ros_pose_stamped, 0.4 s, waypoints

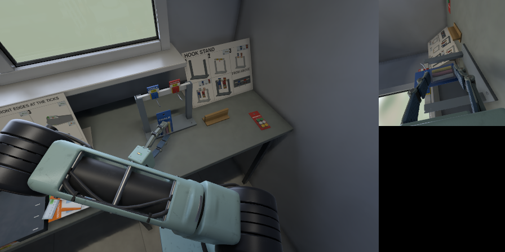R 454 96 145, 75 -66 -4, -7 -1 -100, 68. Base. Camera -6 115 732, 61 -17 -77, -26 -96 0
pose: {position: {x: 0.4538, y: 0.0964, z: 0.1448}, orientation: {x: -0.314, y: 0.650, z: -0.637, w: 0.268}}
gripper: {position: 0.0678}
base: {forward: 0.0000, left: 0.0000, turn_left: 0.000}

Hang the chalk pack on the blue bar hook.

pose: {position: {x: 0.4776, y: 0.0988, z: 0.1536}, orientation: {x: -0.271, y: 0.631, z: -0.648, w: 0.328}}
gripper: {position: 0.0654}
base: {forward: -0.0001, left: -0.0001, turn_left: 0.000}
